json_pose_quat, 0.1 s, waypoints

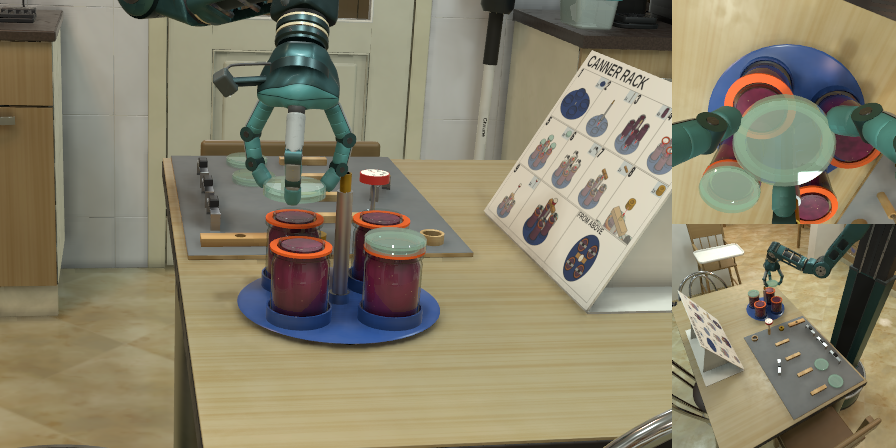R 247 -428 167, 0 1 -100, 38 92 1, 66, tips 0 -41 152, 36 21 152, -36 21 152. Base. Camera -175 -1592 509, 36 88 -30, 93 -36 5
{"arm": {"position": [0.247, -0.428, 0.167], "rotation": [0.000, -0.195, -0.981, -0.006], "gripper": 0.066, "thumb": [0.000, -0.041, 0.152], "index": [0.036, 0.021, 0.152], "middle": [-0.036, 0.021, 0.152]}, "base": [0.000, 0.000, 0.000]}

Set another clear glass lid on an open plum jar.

{"arm": {"position": [0.252, -0.451, 0.144], "rotation": [0.000, -0.220, -0.975, 0.000], "gripper": 0.051, "thumb": [0.000, -0.027, 0.149], "index": [0.018, 0.010, 0.147], "middle": [-0.018, 0.010, 0.147]}}
